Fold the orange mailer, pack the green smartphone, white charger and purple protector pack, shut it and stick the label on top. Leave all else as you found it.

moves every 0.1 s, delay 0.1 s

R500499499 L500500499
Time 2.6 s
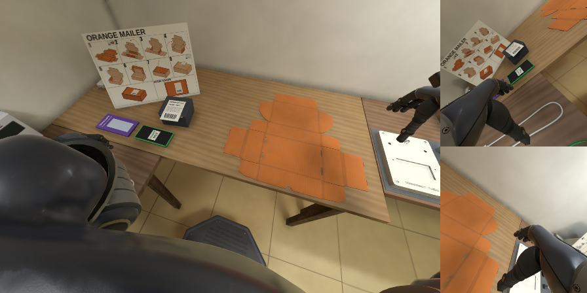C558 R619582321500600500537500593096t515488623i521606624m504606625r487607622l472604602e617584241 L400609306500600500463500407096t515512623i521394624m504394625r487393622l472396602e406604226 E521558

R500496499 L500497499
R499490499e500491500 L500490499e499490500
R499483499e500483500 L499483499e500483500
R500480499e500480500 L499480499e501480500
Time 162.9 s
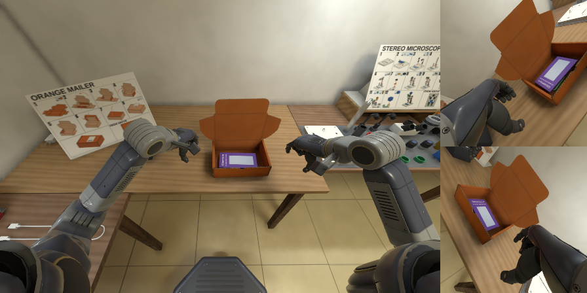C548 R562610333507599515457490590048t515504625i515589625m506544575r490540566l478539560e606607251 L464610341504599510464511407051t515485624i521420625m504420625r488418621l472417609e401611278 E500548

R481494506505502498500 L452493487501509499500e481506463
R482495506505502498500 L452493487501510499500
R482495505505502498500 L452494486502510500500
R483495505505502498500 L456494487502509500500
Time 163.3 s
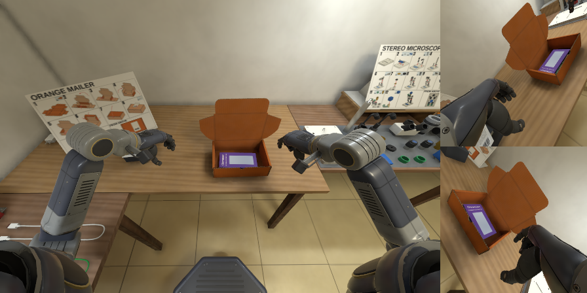C548 R553607337512597522460484590048t515504625i515589625m506543575r490540566l478539560e605606258 L441607335507599512450514415053t515487624i521419625m504420625r488418621l472417609e395613262 E500548

R489497503 L473496492501506500500
R497499500501501499500 L490498497
R501500499
hold
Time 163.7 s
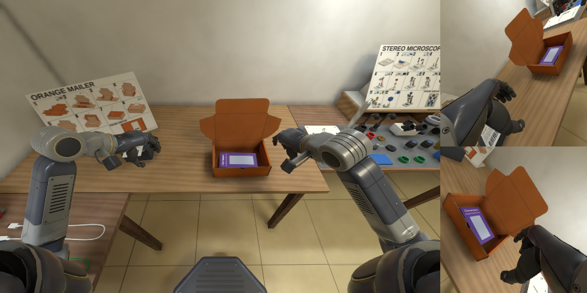C548 R552607338513596524461483591048t515504625i515589625m506544575r490540566l478539560e604606260 L436606334508599512446515417053t515487624i521419625m504420625r488418621l472416609e394613258 E500548

hold
R500499499
L501500499
L501501499
hold
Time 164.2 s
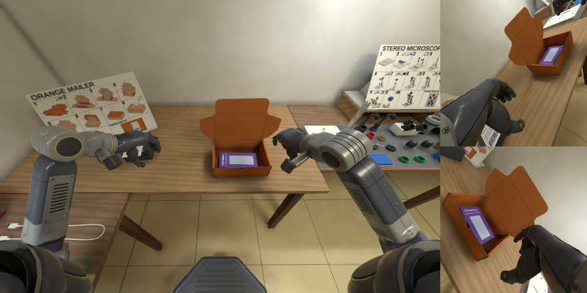C548 R552607338513596524461483590048t515504625i515589625m506544575r490540566l478539560e604606261 L437607334508599512447514417053t515487624i521419625m504420625r488418621l472417609e394614258 E500548

hold
hold
B500500502
B500501508
B501502517
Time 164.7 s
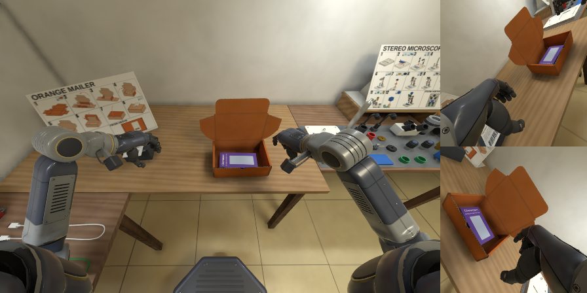C548 R552607338513596524461483590048t515504625i515589625m506544575r490540566l478539560e604606261 L437607334508599512447514417053t515487624i521419625m504420625r488418621l472417609e394614258 E500548

B502502527
B502503536
B502504543
B502505551
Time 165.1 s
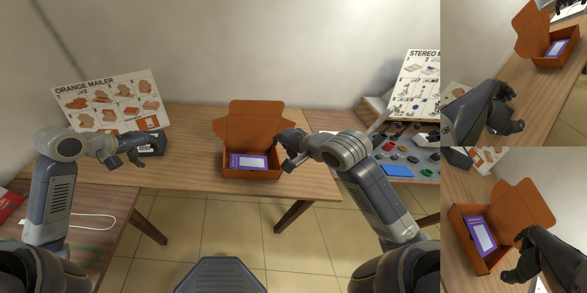C549 R552607338513596523461483590048t515504625i515589625m506544575r490540566l478539560e604606260 L436607334508599512447514417053t515487624i521419625m504420625r488418621l472416609e394614258 E500548

B502506558
B502506564
B503506569
B503507574
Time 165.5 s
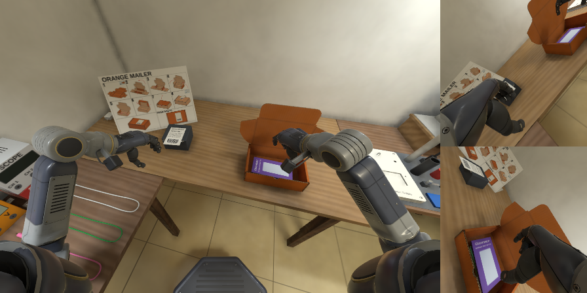C548 R552607338513596524461483590048t515504625i515589625m506544575r490540566l478539560e604606261 L437607334508599512447514417053t515487624i521419625m504420625r488418621l472416609e394614258 E500548

B503508577
B503508579
B504507580
L500499499 B504507581
